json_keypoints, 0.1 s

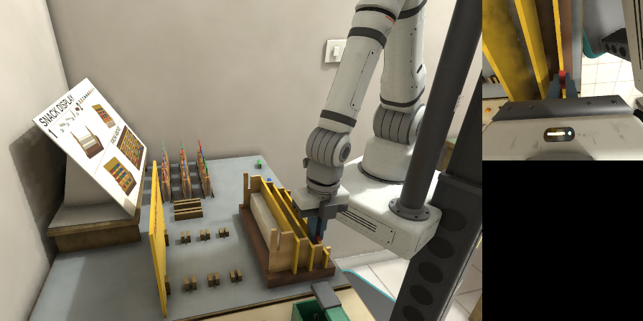R 27 369 74, 0 0 -100, -42 -91 0, 10. Base. Camera -288 836 537, 70 -55 -45, -62 -79 0
{"arm": {"points": [26.6, 368.9, 194.1, 33.2, 382.2, 74.1, 20.5, 354.9, 74.2]}, "base": [0.0, 0.0, 0.000]}

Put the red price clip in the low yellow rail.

{"arm": {"points": [26.5, 368.9, 194.2, 35.4, 387.2, 74.1, 18.1, 349.9, 74.2]}, "base": [0.2, 0.0, 0.000]}
